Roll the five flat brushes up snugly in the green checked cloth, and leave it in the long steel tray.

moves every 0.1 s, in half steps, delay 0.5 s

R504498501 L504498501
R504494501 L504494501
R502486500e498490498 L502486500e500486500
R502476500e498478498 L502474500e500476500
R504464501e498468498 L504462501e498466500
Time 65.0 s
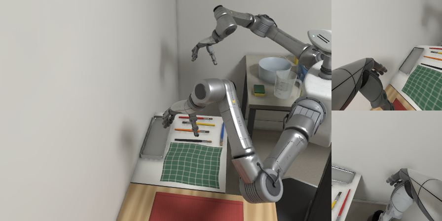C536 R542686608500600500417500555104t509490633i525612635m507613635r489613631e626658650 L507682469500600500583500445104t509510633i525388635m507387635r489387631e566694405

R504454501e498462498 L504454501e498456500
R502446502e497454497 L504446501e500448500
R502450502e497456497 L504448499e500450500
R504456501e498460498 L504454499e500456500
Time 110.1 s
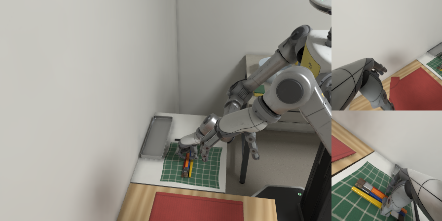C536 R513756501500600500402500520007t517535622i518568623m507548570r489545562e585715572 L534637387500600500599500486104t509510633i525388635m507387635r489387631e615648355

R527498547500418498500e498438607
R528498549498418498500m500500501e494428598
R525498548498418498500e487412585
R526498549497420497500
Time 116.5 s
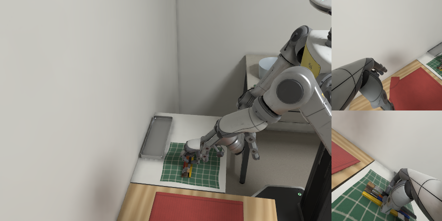C536 R515756493480598504404479520000t518539622i519563623m507548569r489546562e595724561 L534637387500600500599500486104t509510633i525388635m507387635r489387631e615648355

Rt500502499i501498499
R502496502t500499500i500499500
R502494502i500501500
hold
R500496502t500499500i500501500
R500492502i500501500
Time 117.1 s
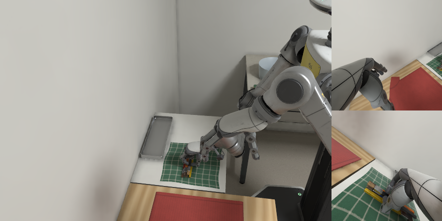C536 R515758493479598505404478520000t518539622i519563623m507548569r489546562e596724561 L534637387500600500599500486104t509510633i525388635m507387635r489387631e614648355

R503474503t499496500i499505500e488490501
R500454508500498498500t499495500i499504500m500500502r500499501
R492446535499484486500i500502500m500499506r500498505
R485448561499470476500t500498500m500499508r500498507
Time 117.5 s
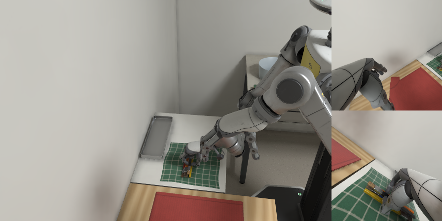C536 R515758493479598504404478520002t518538622i519565624m507548569r489546562e596724561 L534637387500600500599500486104t509510633i525388635m507387635r489387631e614648355

R482460572498466472500r500499506
R482474566498470474500m500500504r500499504
R490484537499482486500m500500503e478478538
R499492513
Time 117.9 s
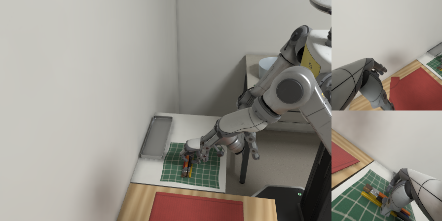C536 R515753494479598504404479519008t517534622i518569624m507548570r489546562e595723562 L534637387500600500599500486104t509510633i525388635m507387635r489387631e615648355

Rr500500501
hold
hold
Li499500500m500507500r500502500
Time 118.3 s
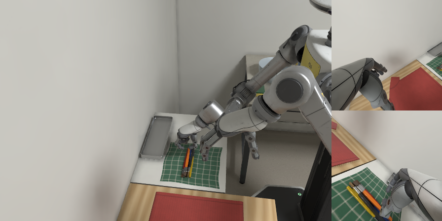C536 R512745507498600500400498497009t517532622i518569624m507547578r490544570e589718577 L534637387500600500599500486104t509510633i525388635m507387635r489387631e615648355

Li496500500m499528494r499521500
Li493500500m499553474r499555485
Li493500500m500554451r500562458
Lm501531459r501542445
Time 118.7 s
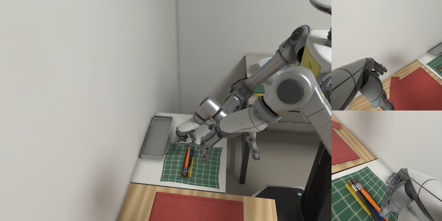C536 R511744508500600500400500494009t517532622i518569624m507547580r490543571e588717579 L534637387500600500599500486104t509510633i525388635m507387635r489387631e615648355

Lm501510478r502514459
Lm501502492
Lm500501494r501500494
hold
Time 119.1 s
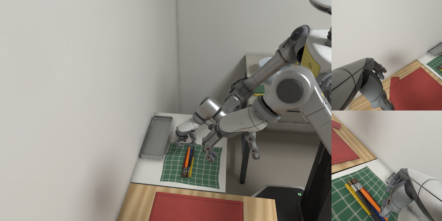C536 R511744509500600500400500494009t517532622i518569624m507547580r490543571e588717579 L534637387500600500599500486089t509510633i521388635m506421626r488416630e615648355

hold
hold
hold
Rt500499501i499502502
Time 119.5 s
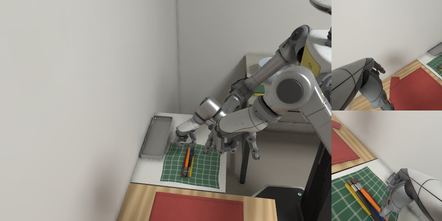C536 R511744509500600500400500494009t517532622i518569624m507547580r490543571e588717579 L534637387500600500599500486073t509510633i516388634m507453585r489457573e615648355

Rt498493506i498511508
Rt495478512i497527512
Rt493465510i498532509
Rt494468504i500526502
Ri501515497
Rt499491498i501507498
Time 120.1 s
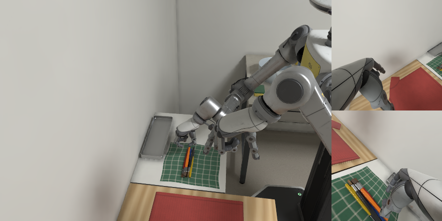C536 R511744509500600500400500494011t516532623i518571625m507547580r490543571e588717579 L534637387500600500599500486073t509510633i516388634m506453580r490457571e615648355

hold
hold
hold
hold
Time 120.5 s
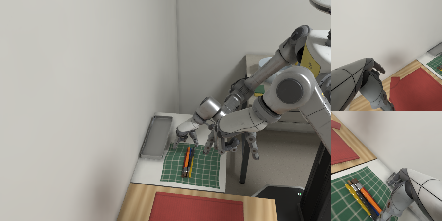C536 R511744509500600500400500494065t510496635i516607636m507547580r490543571e588717579 L534637387500600500599500486073t509510633i516388634m506453580r490457571e615648355

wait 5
R499500504500492500500t501505501i500497501 L493522522500510500500t501495501i500508502
R496500509500484500500t501509501i500494501 L482548545500522500500t502491501i500512502
R493500514500480500500t502511500i500491500 L471566560500528500500t502489501i500513501
R491502514500478500500t502510500i500490500 L467576569500532500500t502490500i500511500
R489502517500474500500t502509500i500491499 L467582571500536502500t502491500i500509500
R490502519500472500500t502509500i500491500 L467582571500536502500t502491500i500509500
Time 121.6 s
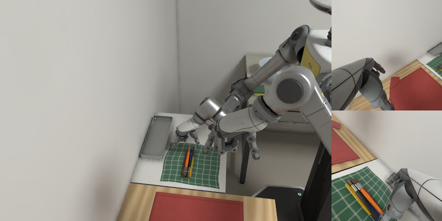C536 R511744509500600500400500494072t509490633i516610635m507547580r490543571e588717579 L534637387500600500599500486073t509510633i516388634m506453580r490457571e615648355

R490502519498470498500t502510500i500491500 L468582573502536502500t502490500i500510500
R490502519498470498500t502511500i500490500 L468582573502536502500t502490500i500510500
R488500519498470500500t502510500i500489500 L465582572500534502500t502491500i500510500e451552526
R488502519498470500500t501509500i500489500 L465582572500534502500t502492500i500505500e444562533
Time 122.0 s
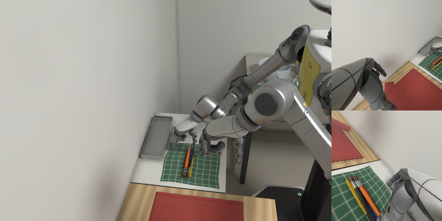C536 R509745511500600501402500480054t511502634i516599636m507547580r490543571e587715584 L528651399501600499594499467053t511498634i517403636m506453580r490457571e612653356

R488502519500470500500t501507500i500495500 L466582574502536502500t501493500i499505500e445560537
R490502519500470500500t499497500 L466580574502536502500t500500499i500506499
R490502519498470500500t500505499i501489498m500500499r500500499 L468580573501534504500t500489498i501517496m500500498r500499498
R488500519498470500500t500499500i500498500m499500500r499500500 L468582573501534504500t500499500i500501500m500499500r500499500
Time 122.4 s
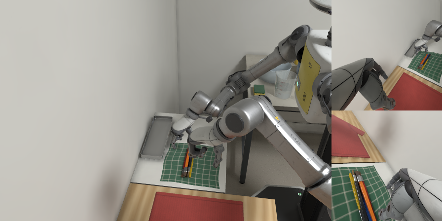C536 R507746514500600501409501459036t513515634i516587636m507547580r490543571e586711592 L520669414501600499582499442035t513486634i517416636m506453580r490457571e605660359

R489502517500470498500t501504500 L465582572502536502500t500499500i500499500m500500501
R488502519500470498500t500509499i500494499m500500499r500500499 L465582572500536502500t499502501i499492501
R488502519498470500500t500502500i499501500m500500501r501500500 L465582572500534502500
R488500519498470500500m500500501 L466580574500534502500
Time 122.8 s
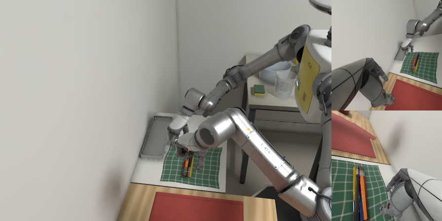C536 R504747518500600501421501439024t514522634i516578636m507547580r490543571e583706598 L512688429501600500564499423023t514478634i516423636m507453580r490457571e593671366

R490500519500470498500r500500501 L468580573500536502500
R489500517500470500500i500502500 L467580571500536502500
R489500517500472500500 L465580572498534502500
R491500516500474498500 L465580572498534502500
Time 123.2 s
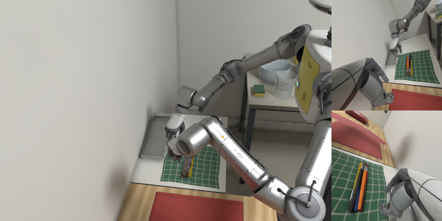C536 R501748522501600501438501422018t515526634i517574635m506547580r489543571e579699602 L504706445501600500541500409019t514475634i517427635m507453580r490456571e582682378

R493500514500478500500 L467580571500534502500
R494502512500480500500 L468574567500532502500
R496500509500484500500 L474560557499528504500
R497498507500488500500 L481546543499522504500
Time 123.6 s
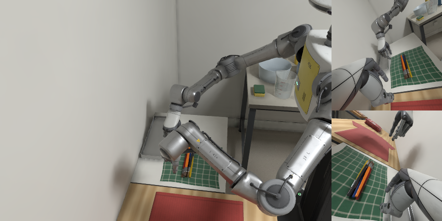C536 R498748526500600501457501410019t514526634i516576635m507547581r489543571e575693604 L496724460501600500515500401020t514475634i516424635m507453581r490456571e571690393

R499498506 L491524525
R502496502500498500500 L500504508
hold
L504498499500500500500
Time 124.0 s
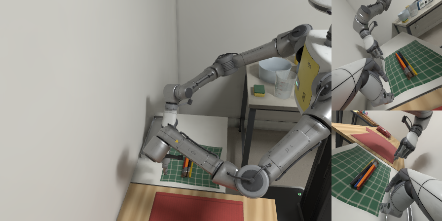C536 R495749529500600500474501403020t514526634i516576635m507547581r489543571e572689602 L488742475501600500490500401020t514475634i516424635m507453581r490456571e559693412

hold
R500500502
hold
hold
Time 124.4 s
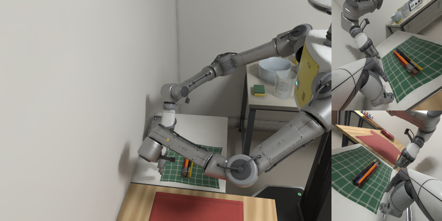C536 R495749530500600500480500402020t514526634i516576635m507547581r489543571e571688601 L485749481500600500480500402020t514475634i516424635m507453581r490456571e555693421

hold
R504496501 L504496499
L504494499
hold
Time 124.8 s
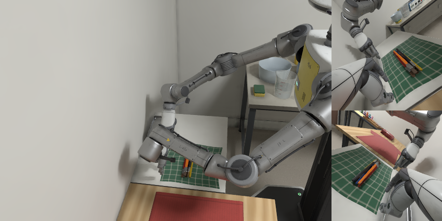C536 R495749530500600500480500402020t514526634i516576635m507547581r489543571e571688600 L485749481500600500480500402020t514475634i516424635m507453581r490456571e555693421

hold
L502498502
hold
R504506501 L504506501
R505522503 L506522501
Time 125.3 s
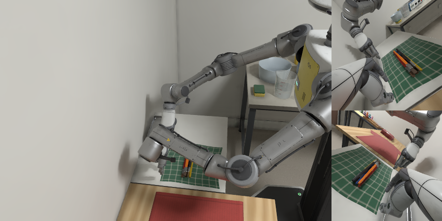C536 R495749530500600500480500402020t514526634i516576635m507547581r489543571e571688601 L485749481500600500480500402020t514475634i516424635m507453581r490456571e556693421

R505534503 L507536503
R503536503498500500500 L505538503500502502500
R502532502 L504534501
R504526501 L502528502
R504518501 L502518502
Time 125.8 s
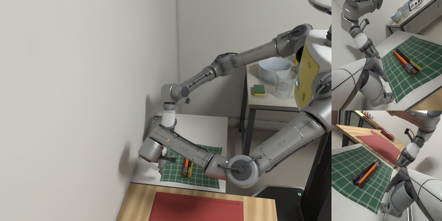C536 R495751530500600500480501402020t514526634i516576635m507547581r489543571e571688601 L485750481500600500480500402020t514475634i516424635m507453581r490456571e556693421

hold
L504504499
Li500500501
hold
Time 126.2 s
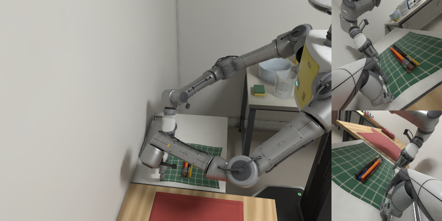C536 R495759530501600500480500402020t514526634i516576635m507547581r489543571e572692598 L486759481500600500479500402020t514475634i516424635m507453581r490456571e557696423

R502504500t501503500i500497500 L504504501t501496500i500502500
R502506500t501504500i500496500 L502502502500498498500t501495500i500505500
R502506498 L503502503t501495500i500505500
R502508498t501504500i500496500 Lt501495500i500505500
R502508500502502502500i500496500 L503502503t500496500i500506500
R502508500t501503500i500496500 L503502503t501496500i501506500
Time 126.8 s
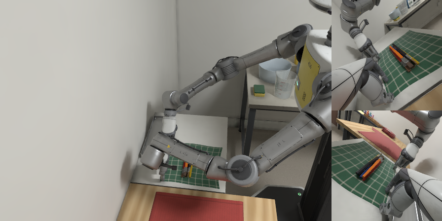C536 R495760530500600500480500402020t514525634i516576635m507547581r489543571e572693597 L486760481499600500479500402020t514475634i516424636m507453580r490456571e557697425

R502508500500500500500t501503500i500496500 L503502503t501496500i501507500
R502508500t501503500i500496500 Lt501496500i501508499
Ri500496500 L502504502t501496500i501508499
R502508500502500500500t501503500i500495500 L502504502t501496500i501508499
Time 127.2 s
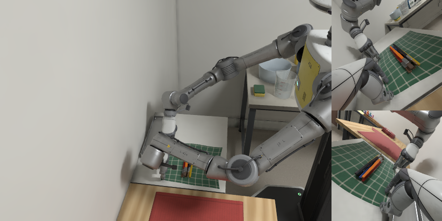C536 R495760529500600500480500402014t515529634i517572635m507547580r489543571e572693597 L486760482500600501480501402012t515469634i516428636m507453580r490456571e557697425

Rt500503500i500495500 Lt501496500
Rt500503501i500494500 L502502500t501496500i501507499
R503510503t500503501i500494500 Lt500496500i500503499
R503508503t501504500i501493499 L502502500t501496500
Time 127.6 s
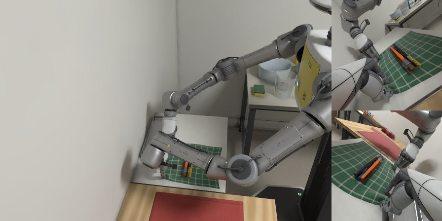C536 R495760529499600499479499402010t516532634i517569636m507547580r489543571e572693596 L486759483500600501480501402005t516464634i517433636m507453580r490456571e557697425

Rt501506499i501492499 Lt500496500
Rt501506500i501491499 L502502500t500496500
R503508505i501491499 Lt500496500
Rt501504500i502490498 L502502500t501496500
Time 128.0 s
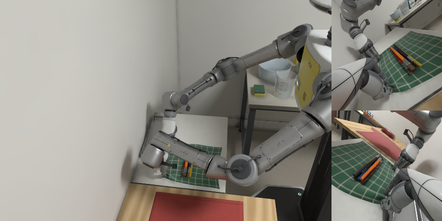C536 R495760528499600499480499402005t516535635i517565636m507547580r489543571e572693596 L486759483500600501480501402000t517459634i517437636m507453580r490456571e557697426

R503508505t501506500i501494499 Li500503499
Lt501489496i502513496m500500498r500500499
Lt502479491i504523491m500500496r500500497
Rt501512496i502484495m500500498r500500499 Lt503472486i506530486
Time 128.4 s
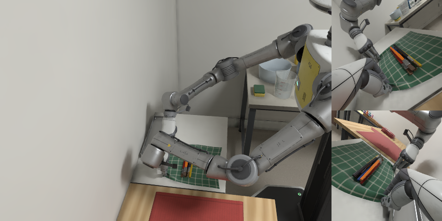C536 R495760527499600499480499402000t517541635i517562637m506547580r489543571e572693596 L486760484500600501480501402000t518455634i517437636m507453581r490456571e557697426

Rt503522490i505473489m500500496r500500497 Lt503472486m500500497r500500497
Rt504531485i507465483 L502502500t503472486m500500497r500500497
Rt504531486m500500497r500500497 Lt503472487m500500497r500500497
Rt504531486m500500497r500500497 Lt503472487m500500497r499500497
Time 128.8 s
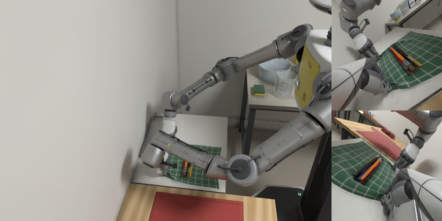C536 R495760528500600500479500402000t517544635i518560637m506547581r489543571e572693596 L486760484500600500480500402000t518453635i517437636m507453579r490456571e557697426

R507500503t504531486m500500497r500500497 L504496499t503472487m500500497r499500497
R511488502500500502500t504531486m500500497r500500497 L509482496499500504500t503472487m500500497r500499497
R513474503501500506500t504531486m500500497r500501497 L511468495499500506500t503472487m500500497r500499497
R517462502502500508500t504531486m500500497r500501497 L515462494500502508500t503472487m500500497r500499498
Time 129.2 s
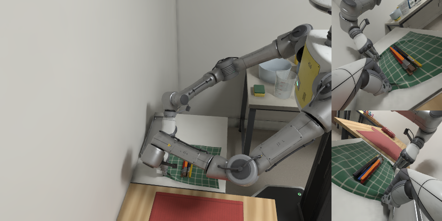C536 R495760528500600500479500402000t517544635i517558636m507547577r489543569e572693596 L486760484500600501480501402000t518453634i517438636m507453575r490456566e557697426

R515468503t504531486m500500497r500501497 L513468495t503472487m500500497r500499498
R507486503500498502500t504530486m500501497r500501498 L508484498500500502500t503472486m500499498r500498499
Rt504530486 Lt503472486m500499498
Rt504531486m500501498r500502499 L500500498t503472487
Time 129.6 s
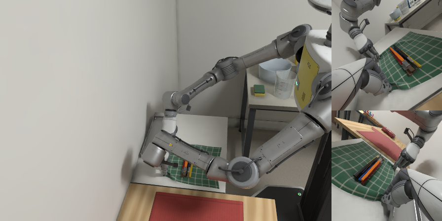C536 R495758528498600500480500402000t517544635i517558636m507547573r489543565e572693597 L487758483498600500480500402000t518453634i517438636m507453572r489455562e558697423

Rt504531486 Lt503473487
Rt504530486 Lt503473487
R513490501501502504500t504530486 L511492495501500504500t503472487
R526478498502502510500t504530486 L525482492503498512500t503472487
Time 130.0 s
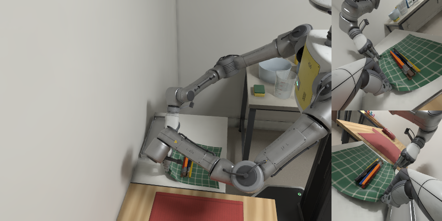C536 R497753528495600501480500402000t517544635i517558636m507548569r489545561e574692602 L489753483495600500479499402000t518453634i517438636m507452568r489453560e559698419

R540470495506500515500t504531486 L539474489504498518500t503473487
R550468493506500519500t504531486 L550472486505500521500t503472486
R555472491505500521500t504530486 L554478486505500523500t503472486
R558482493506500525500t504530486 L555486487506500525500t503472487
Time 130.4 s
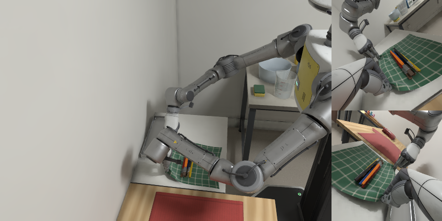C536 R497753528495600501480500402000t517544635i517558636m507548568r489547560e574692602 L489752483495600501479500402000t518453634i517438636m507451567r489453560e559698419

R560494492507500529500t504530486 L557496487504500528500t503473487
R561504490507500529500t504531486 L558504487505500530500t503473487
R559514490507500529500t504531486 L557514487507500529500t503473487
R555524491507500531500t504530486 L553524488507500531500t503473487
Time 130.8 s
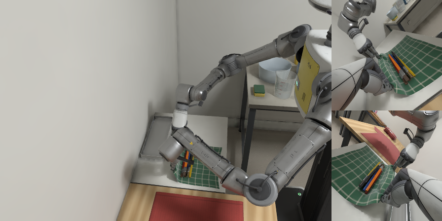C536 R505747526482598504479501402000t517544635i517558636m507548568r489547560e579694609 L497747481481598504480500402000t518453634i517438636m507451567r489453560e568701408

R550534493507500531500t504530486 L547532489505500532500t503473487
R544544494507500531500t504530486 L541540493505500530500t503473487
R534546496506500527500t504530486 L532544495506500525500t503473487
R524544499504500518500t504531486 L521540495504500518500t503473487
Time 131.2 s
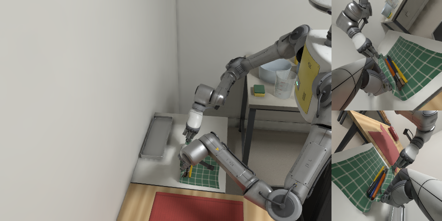C536 R517746523462592508479501402000t517544635i517558636m507548568r489547560e589702614 L508747479461592508480500402000t518453634i517438636m507451567r489453560e584708396

R512532499502500510500t504531486 L511528495500500510500t503473487
R505516503t504530486 L503514497t503473487
Rt504530486 L502504500t503473487
Rt504530486 Lt503473487
